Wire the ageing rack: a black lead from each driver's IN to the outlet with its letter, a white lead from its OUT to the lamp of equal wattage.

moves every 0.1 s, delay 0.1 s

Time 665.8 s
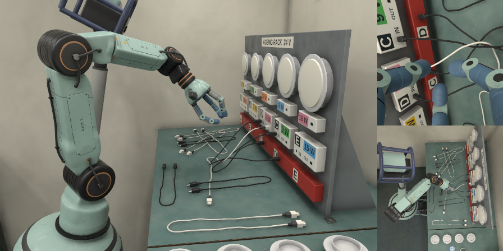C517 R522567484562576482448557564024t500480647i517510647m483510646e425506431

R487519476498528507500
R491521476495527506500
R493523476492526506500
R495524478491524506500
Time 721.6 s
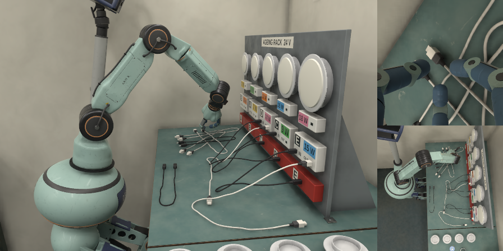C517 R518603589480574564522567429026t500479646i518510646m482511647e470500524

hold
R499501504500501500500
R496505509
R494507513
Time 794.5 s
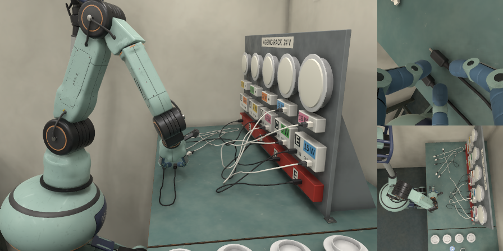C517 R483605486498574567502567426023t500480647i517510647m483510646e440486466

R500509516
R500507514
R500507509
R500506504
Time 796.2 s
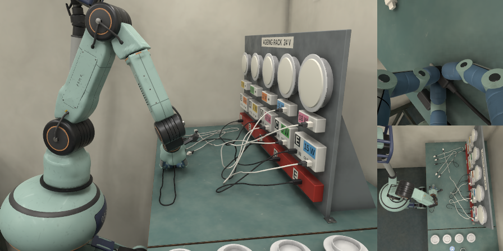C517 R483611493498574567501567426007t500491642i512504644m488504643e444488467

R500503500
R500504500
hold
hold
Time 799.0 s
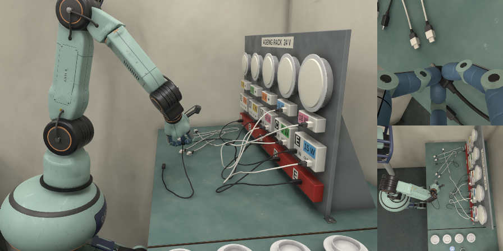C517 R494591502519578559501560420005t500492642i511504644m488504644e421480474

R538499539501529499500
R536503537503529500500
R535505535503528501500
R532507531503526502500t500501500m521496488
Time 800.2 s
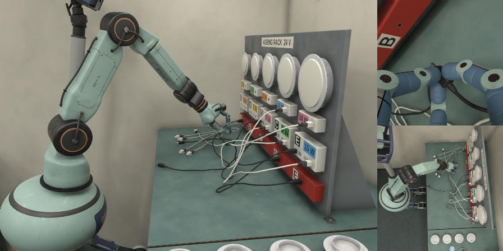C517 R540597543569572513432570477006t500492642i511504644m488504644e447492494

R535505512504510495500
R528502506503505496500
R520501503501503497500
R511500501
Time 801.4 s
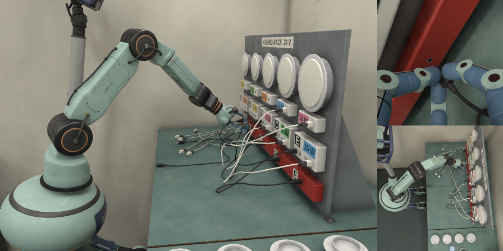C517 R558599551577564504437577497006t500492642i511504644m488505643e458504504

R504501500
R504501500
R504500500t500500501i479498488m521497488
hold
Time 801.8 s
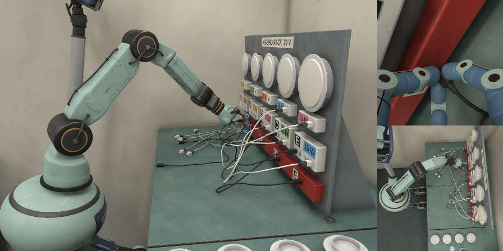C517 R560599551577564504436577497006t500491642i511504644m488505643e459505504

hold
hold
R503501501t500506496i470492478m529491479
R506501501t500508496i469491476m530490477
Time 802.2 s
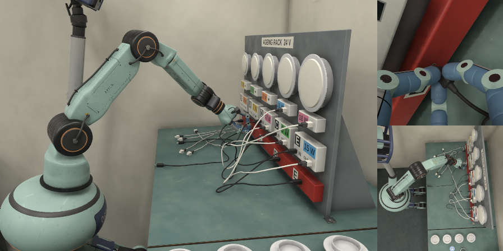C517 R560599551577564504436577497006t500492643i511505644m489505643e459505504

R507501500i468490476m531490477
R507502500m531490476
R508502500t500506496i470491477
R507503500i470492478
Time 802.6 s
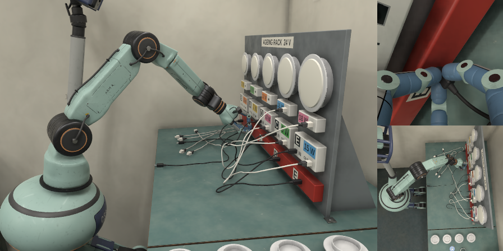C517 R562599551577563504437577497005t500493642i511505643m489505643e460506504

R506503500m530491479
Rt500505498i470492479
hold
Rm530491478
Rt500503498i471493479m529492479
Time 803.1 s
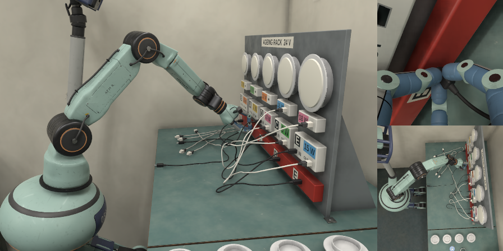C517 R562599551577564505436577497005t500494642i511505643m489505643e460506504

R504502500t500502499i472494481m527493481
R502501500t501500500i473495483m526494483
R500501500t500499501i474496484m525494484
R498501500m525495484
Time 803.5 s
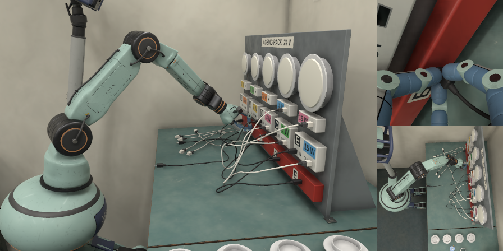C517 R562599551577564504436577497005t500493642i511505643m489505643e460506504

R498501500i475496485
Ri475497485m524496485
R499500500t500499500
hold
Ri483494490m517494490
Ri493499497m507499497
Ri501501500m499501500
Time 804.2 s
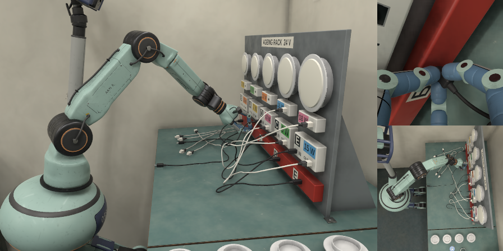C517 R562599551577564504436577497006t500491643i512504643m488504643e459505504

R499499500t500498500i502503500m498503500
Rt500495500i504504500m496503500
Rt500489502i506506501m493506501
Rt500489503i507506502m492507502
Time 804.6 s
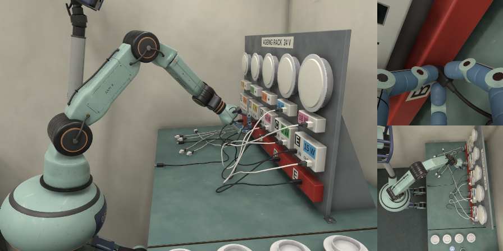C517 R561599551577564504436577497017t500486643i516507644m484507644e459505504

Ri504504502m496504502
Rt500491504i502502502m499502502
R500499500t500490504m500500501
R499498500t500489505m500500501
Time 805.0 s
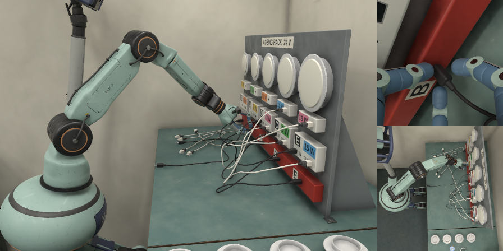C517 R561599551577564504436577497026t500483644i520511646m480512646e459505504

Rt500488504
Rt500488504
Rt500487504
Rt500487504
R501498499t500495503i497499500m503498500
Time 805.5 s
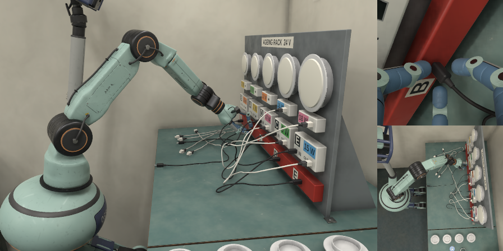C517 R560599551577564504436577497028t500480645i520511646m479512647e459505504

R495494499500499500500t500501500i494497498m506497498
R487489499500497501500t500510496i486492493m514492493
R479487498498492502500t500519491i479488488m521488488
R473486496496486502500t500514493i485491491m516491491
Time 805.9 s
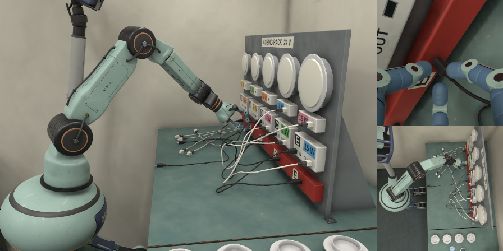C517 R556595550576564507436577494012t500484644i511507643m488507643e456502502

R469487495495481502500t500492504i509505505m491505505
R466488494494477503500i512507507
R466490494492475503500
R467491493492474502500
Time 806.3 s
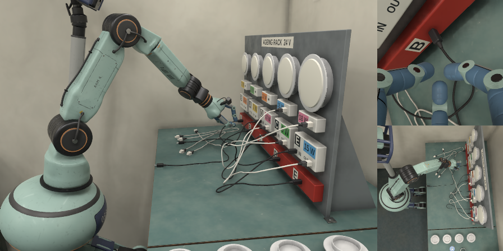C517 R540589548568568526441572464020t500481646i516509646m484509645e444490491

R467492494493473501500
R469495493493474501500
R473497493494477500500
R478497494496480499500
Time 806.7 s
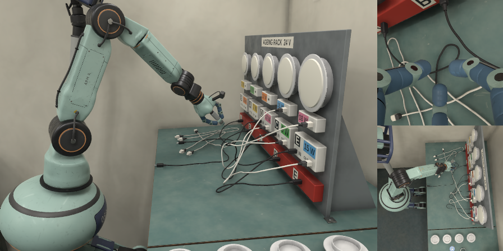C517 R528586545556572540457567439024t500480647i517510646m483510646e437485484

R480498495497481499500
R478498495497478498500
R474497494496475498500
R473497494496473498500
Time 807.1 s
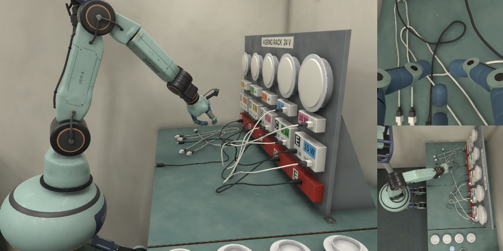C517 R518584543543573553481565426024t500480647i517510646m483510646e431483479

R474497494495472498500
R475498493495472499500
R476498493495473500500
R478499494496473500500
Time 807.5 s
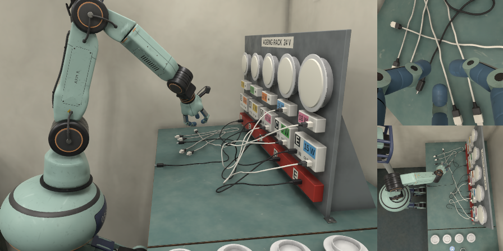C517 R505583540521576562516559421024t500480647i517510646m483510646e428481477

R479499495496472500500
R479499495495472501500
R479500495495472502500
R481501495496473502500
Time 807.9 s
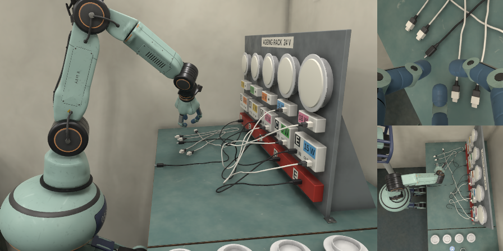C517 R495583537495580560548555431024t500480647i517510646m483510646e429482477

R481501495496473503500
R481501495496473504500
R481502496496473505500
R481502496496473506500
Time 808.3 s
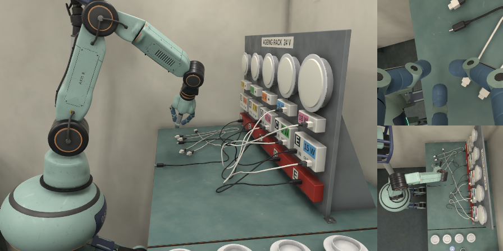C517 R485583534466582545572554456024t500480647i517510646m483510646e436485480

R480503496496474507500
R480505496496476508500
R479505496496478508500
R477507495496484508500
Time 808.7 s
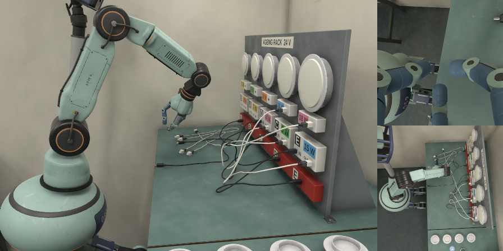C517 R476585531446580526578559478024t500480647i517510646m483510646e441487483

R476508494496490508500
R479507495497495507500
R485506497499498505500
R491504499
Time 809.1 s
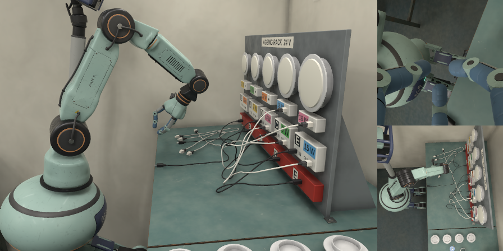C517 R466588528435575514573567485024t500480647i517510646m483510646e444489486

hold
R500500500499500500500
hold
R500500500
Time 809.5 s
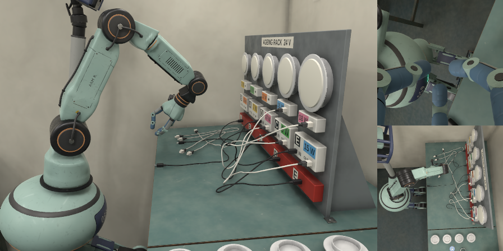C517 R465588528434574513573567485024t500480647i517510646m483510646e444489486

hold
B502496500
B504490500
B506483500
B508477499
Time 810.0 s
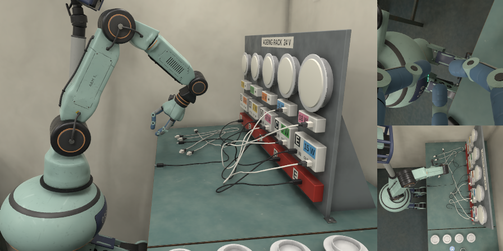C517 R466588527435574513573567485024t500480647i517510646m483510646e445489484

B511473499
B512470499
B513467500
B513466500
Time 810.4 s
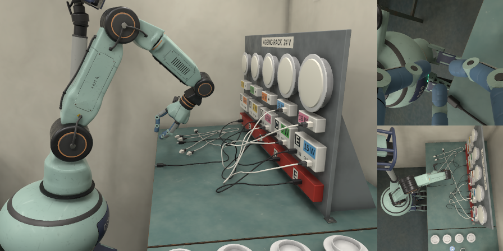C517 R471588515435574513573567485024t500480647i517510646m483510646e450489473

B512467499
B511471499
B510475499
B508480500
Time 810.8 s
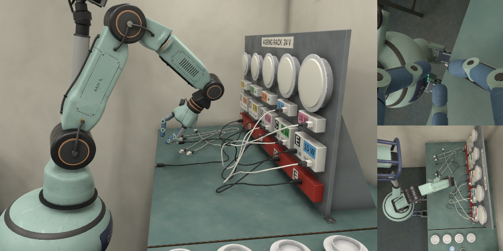C517 R479588500435574514573567485024t500480647i517510646m483510646e458489457

B505486500
B502493500
hold
hold
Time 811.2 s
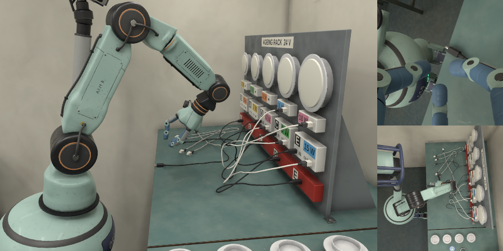C517 R481588495435574514573567485024t500480647i517510646m483510646e460489453

hold
hold
hold
R500509500500500501500
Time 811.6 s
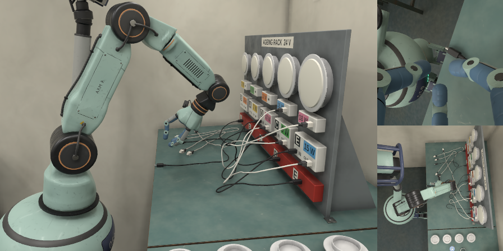C517 R481588495435574513573567485024t500480647i517510646m483510646e460489453

R501519499499500502500
R502526499500501499500
R502528499502501496500
R499523499501500498500
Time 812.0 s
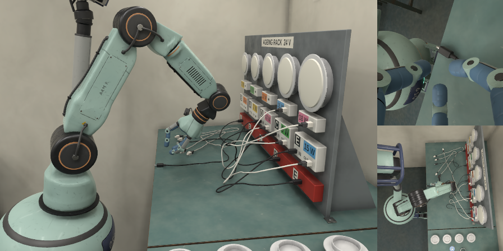C517 R481597495435574514573567484024t500480647i517510646m483510646e464492455

R497517500499500501500
R498509501
hold
hold
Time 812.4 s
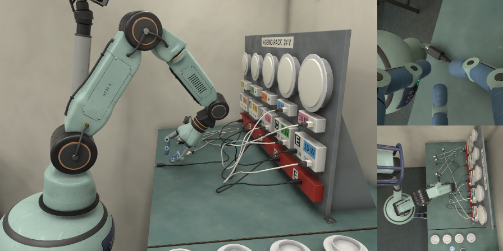C517 R480603495435574514573567484024t500480647i517510646m483510646e467494456

R496502501500499500500
R491505502500498500500
R488507503500497500500
R487507503
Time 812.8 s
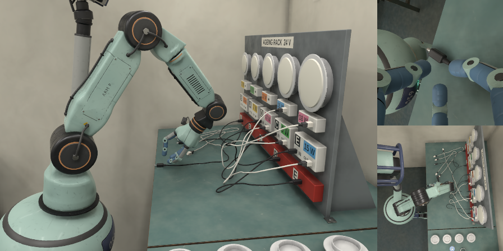C517 R477605495434574512573567486024t500480647i517510646m483510646e467494457

R487507504500498500500
R487506503
R488506503500499500500
R490506502
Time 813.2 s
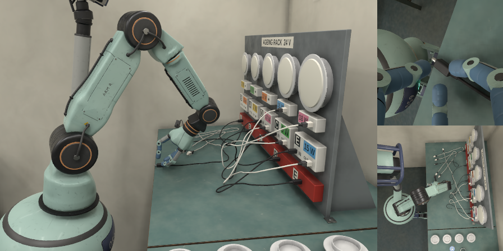C517 R471608496434574511573567488024t500480647i517510646m483510646e466494458

R493506501
R497506501
R499505500
R500504500
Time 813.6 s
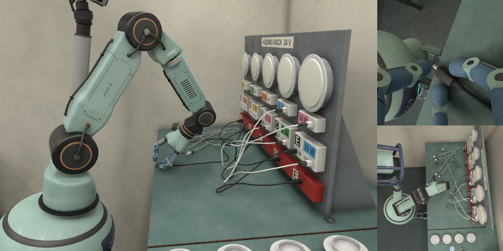C517 R469610497434574510573567488024t500480647i517510646m483510646e467494459

hold
Ri500502501m500502501
Ri500503501
hold
Rt500503500i497501501m502501501
Rt500504498i494499498m505499498
R499501500t500510496i487495494m512495495
Rt500515492i481490488m519490489
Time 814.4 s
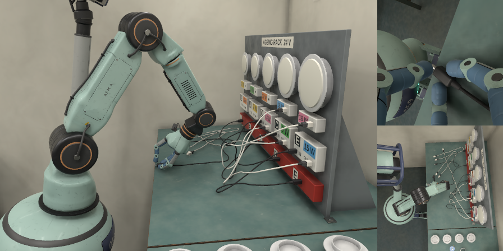C517 R470611497434574511573567488017t500483646i514507646m485508645e467495459

Rt500510496i487493493m513493493
R500501500t500508496i484493491m516493491
R500502500i482494490m518494490
R500502500
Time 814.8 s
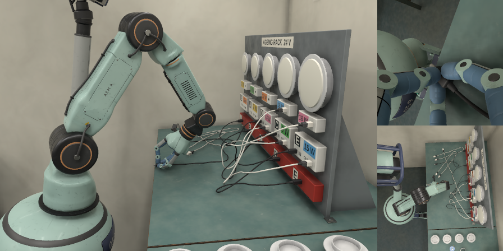C517 R469611497434574511573567488006t500492642i511503644m488503644e467495459

R500502500
R500503500m518495490
R500504500
hold
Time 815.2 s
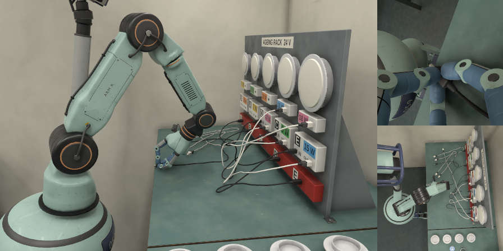C517 R470612497434574511573567488006t500491642i511503644m488503644e468495460

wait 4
Rt500506498i482495490m519496490
R499500500
R499495500
R500491500i481495489m519496489
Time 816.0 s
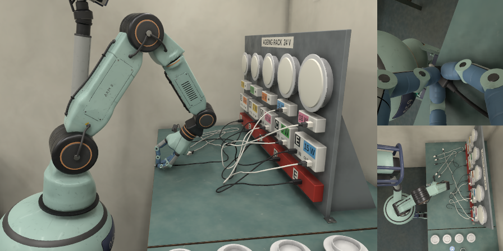C517 R469611497434574511573567488006t500492642i511503644m488504644e468495460

R501487500t500504498
R503484500
R504483499
R504484499i481495489m520496489
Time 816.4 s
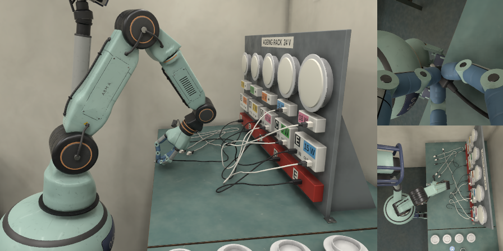C517 R470605497434574511573567488005t500492642i511504644m488504644e463492457

R503486499
R502492499m520497489
R501498500i480496489
hold
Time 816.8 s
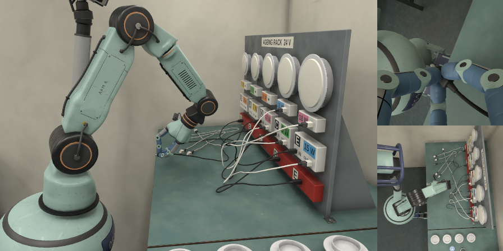C517 R471600496434574511573567488005t500493642i511504644m488504644e462491456

Ri480496488
hold
R501496501t500503498m520496488
R502490502501500499500
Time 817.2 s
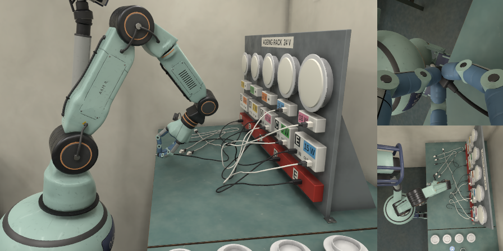C517 R471600496434574511573567488005t500493642i511504644m488504644e462491456

R501485502
R499483499499500502500t500503499i479496488
R498483498m521497488
R499487499500500500500
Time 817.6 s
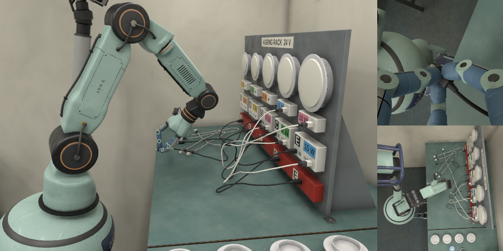C517 R472594497434574511573567488005t500493642i511504644m488504644e459489454

R499491500t500502499
Ri479495487
hold
hold
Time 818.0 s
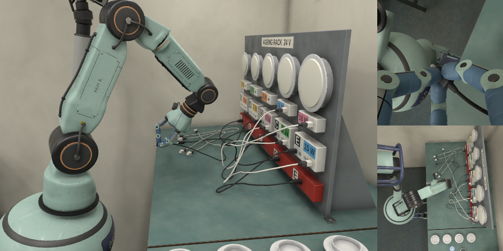C517 R471590497434574511573567488005t500493642i511504644m488505644e456488453

hold
Ri478496487 B499502500
B498506500
B497510500
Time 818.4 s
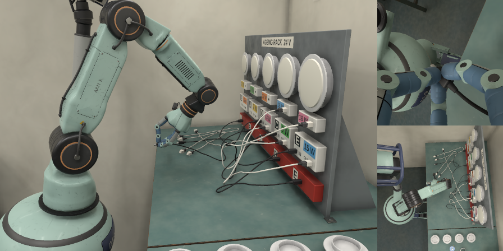C517 R471590497434574511573567488005t500493642i511504644m488505644e456488454

Rt500501499 B495515500
R500500500 B493520500
B491525500
B490529499
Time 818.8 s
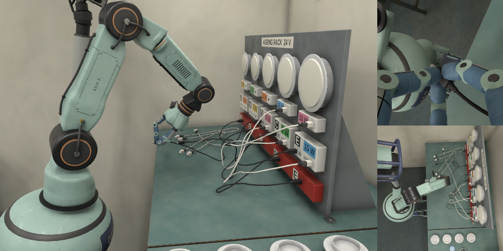C517 R468590504434574511573567488006t500492642i511504644m488505644e454488459

Rt500501500m522497487 B490531499
B489533500
B488535500
B487536500
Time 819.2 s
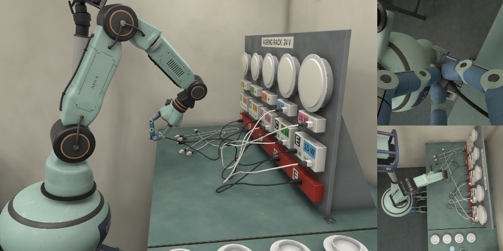C517 R462590518434574511573567488006t500492642i511504644m488505644e448488473

B488536500
B488536500
B488534499
B489532499
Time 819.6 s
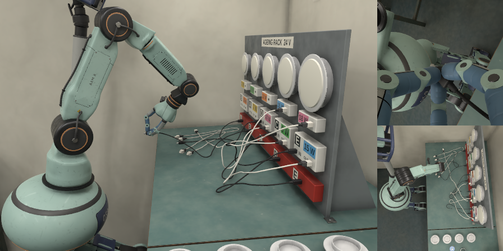C517 R455590535434574511573567488006t500492642i511504644m488505644e440488492

Ri478497487 B490528500
B492525500
B493521500
Rt500500501m522498488 B494517500
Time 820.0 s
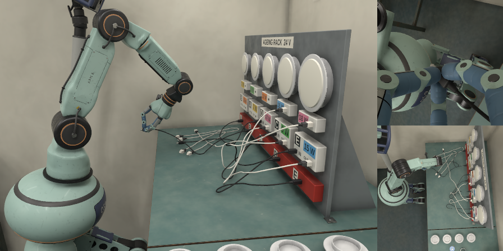C517 R450590546434574511573567488006t500492642i511504644m488505644e435488503

B496512500
B498507500
Rt500500499
hold
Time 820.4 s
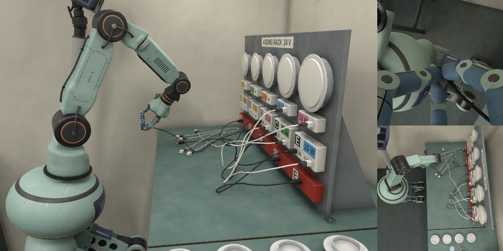C517 R449590550434574511573567488006t500492643i511504644m488505644e434488506

hold
hold
Rt500500501
hold
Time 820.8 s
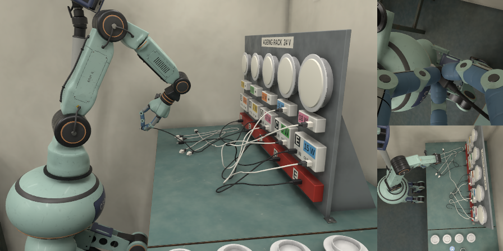C517 R449590550434574511573567488006t500492642i511504644m488505644e434488506

hold
hold
R509499504501501498500m522498487
R518498509502503496500
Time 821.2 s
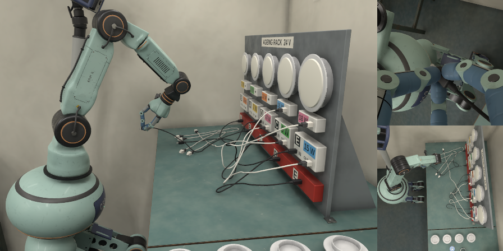C517 R449590550434574511573567488006t500492643i511504644m488505644e434488506

R521497511504508494500
R522497511506514493500t500499500
R523496511507520493500
R524497512507524492500
